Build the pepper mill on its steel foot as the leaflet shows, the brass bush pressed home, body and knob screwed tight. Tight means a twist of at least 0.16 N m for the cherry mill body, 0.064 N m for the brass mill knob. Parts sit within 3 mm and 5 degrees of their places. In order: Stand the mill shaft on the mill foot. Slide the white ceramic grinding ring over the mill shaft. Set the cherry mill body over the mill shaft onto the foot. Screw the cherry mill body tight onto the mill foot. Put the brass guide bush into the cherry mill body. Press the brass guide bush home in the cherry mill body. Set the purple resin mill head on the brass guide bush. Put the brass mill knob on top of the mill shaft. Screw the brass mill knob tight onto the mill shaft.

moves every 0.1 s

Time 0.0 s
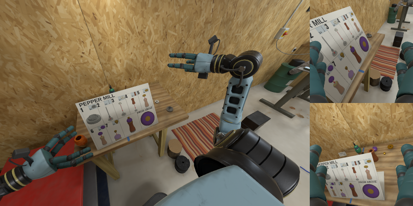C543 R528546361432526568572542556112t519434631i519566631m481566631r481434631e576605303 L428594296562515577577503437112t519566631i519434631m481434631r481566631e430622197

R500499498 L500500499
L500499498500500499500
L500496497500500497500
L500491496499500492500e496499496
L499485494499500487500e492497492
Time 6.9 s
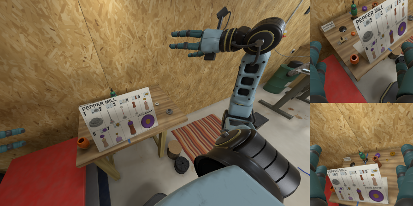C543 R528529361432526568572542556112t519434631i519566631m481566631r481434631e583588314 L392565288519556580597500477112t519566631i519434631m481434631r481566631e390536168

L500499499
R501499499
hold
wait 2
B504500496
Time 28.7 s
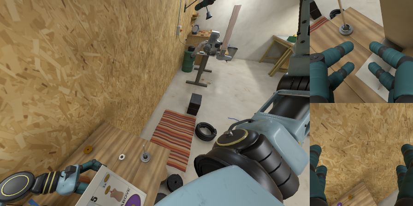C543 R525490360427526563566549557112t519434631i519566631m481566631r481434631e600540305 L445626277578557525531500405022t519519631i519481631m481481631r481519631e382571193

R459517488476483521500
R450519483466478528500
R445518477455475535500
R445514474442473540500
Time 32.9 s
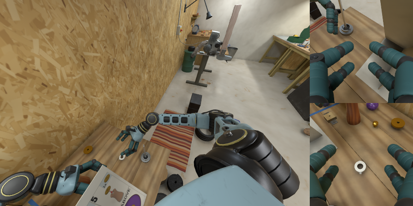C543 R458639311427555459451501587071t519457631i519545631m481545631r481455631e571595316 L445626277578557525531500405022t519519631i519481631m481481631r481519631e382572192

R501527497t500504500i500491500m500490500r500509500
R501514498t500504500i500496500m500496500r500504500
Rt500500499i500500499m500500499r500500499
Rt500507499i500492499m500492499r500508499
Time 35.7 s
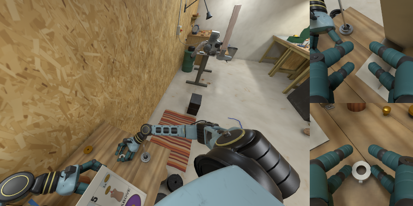C543 R450659306428553455447500585023t519480631i519519630m481523632r481477632e560606311 L445626277578557525531500405022t519519631i519481631m481481631r481519631e382572193

Rt500499500
Rm500497499r500504499
R500498499r500504499
R501488499
R501476500m500496499r500505499
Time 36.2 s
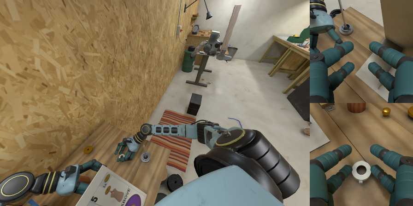C543 R450657306428553455447500585025t519479631i519520631m481523632r481477632e560605311 L445626277578557525531500405022t519519631i519481631m481481631r481519631e382572192

R505463506500497500500e507483514
R511455512500492500500r500505498
R521453521500487500500m500495499r500505498
R530455528500484500500r500506498
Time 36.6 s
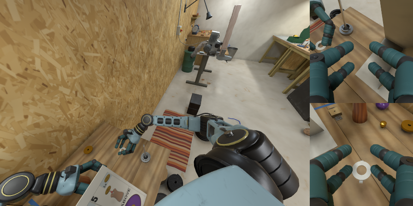C543 R455643311433554449440500580026t519479631i519521631m481523632r481478631e563599316 L445627277578557525531500405022t519519631i519481631m481481631r481519631e382572193

R538458528500482500500
R544459524499481500500
R547458516499480500500m500494498
R549457509498480501500
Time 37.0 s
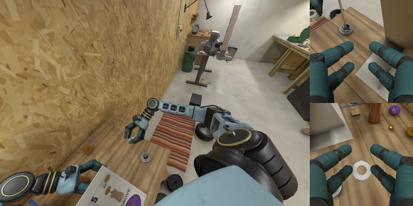C543 R470628318445554436424500565026t519479631i519521631m481522631r481478631e568591320 L445627277578557525531500405022t519519631i519481631m481481631r481519631e382572192

R549457502499480501500r500506498
R548458497499480500500m500493498
R545462492500481500500r500507498
R538468490500483499500
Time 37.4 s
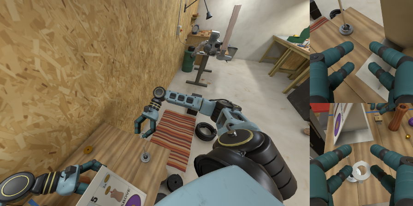C543 R485615317459554426412499548026t519479631i519521631m481522631r481478631e575584322 L445627277578557525531500405022t519519631i519481631m481481631r481519631e382572192

R526480491
R513490495499494500500m500493498
R505496498499497500500r500508498
Rm500492498
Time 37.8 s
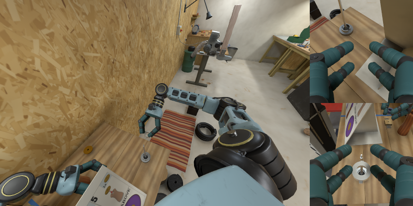C543 R490611316465554423409500541026t519479631i519521631m481522631r481478631e577581322 L445627277578557525531500405022t519519631i519481631m481481631r481519631e382572192

hold
hold
R496501489500498500500
R492503479500496501500r500509498
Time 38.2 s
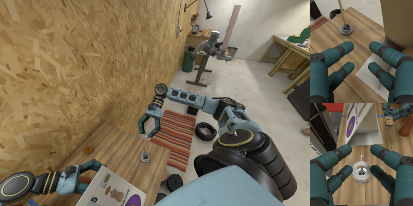C543 R489612313467553422408500539026t519479631i519521631m481522631r481478631e576582322 L445626277578557525531500405022t519519631i519481631m481481631r481519631e382572192

R488504472500494501500m500491498
R488505471501494501500e489506503
R491509478
R495515487
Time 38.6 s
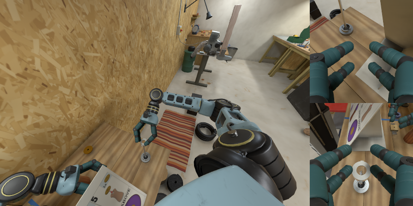C543 R486614306471554421406499534026t519479631i519521631m481522631r481478631e574583322 L445626277578557525531500405022t519519631i519481631m481481631r481519631e382572193

R499522494500499500500r500510498
R500529497m500491498
R501539499
R501549499
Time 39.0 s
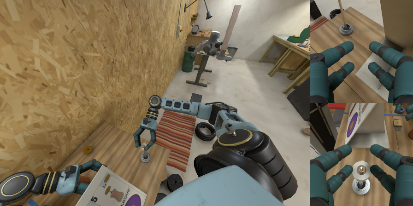C543 R485625305471553420406499533026t519479631i519521631m481522631r481478632e572587321 L445626277578557525531500405022t519519631i519481631m481481631r481519631e382572192

R501555499
R501557498m500490497r500510497
R501552499
R501545498
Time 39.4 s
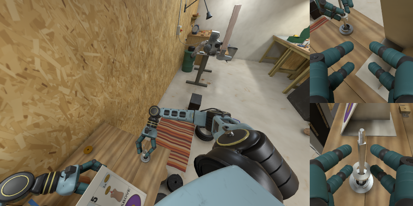C543 R486644305471553420406499533026t519479631i519521631m481522631r481478632e569594318 L445626277578557525531500405022t519519631i519481631m481481631r481519631e382572192

R501529499m500489497
Rr500511497
R501504499
hold
